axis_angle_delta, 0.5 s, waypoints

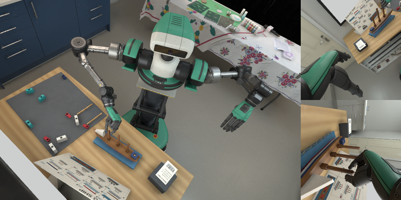R 483 -177 183, 74 -13 -65, 21 98 4, 9, tips 15 29 125, 15 62 126, 7 44 65, -10 42 58, -22 41 52. L 297 412 364, 0 0 -100, -87 49 1, 96, tips 15 12 123, 21 -106 124, 4 -106 125, -13 -107 122, -28 -104 102. Base. Camera 894 -8 1146, -59 -1 -81, -25 95 17

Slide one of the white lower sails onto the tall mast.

right position: 0.0 0.0 2.1; gripper: 0.9; thumb: 0.0 -0.1 0.0; index: -0.1 0.3 0.0; middle: -0.1 0.0 0.7; ring: 0.0 -0.1 0.6; little: 0.0 -0.1 0.6
left position: 0.0 0.0 0.0; rotation: -0.99 0.15 0.07 0.6
base: 0.1 0.0 0.0
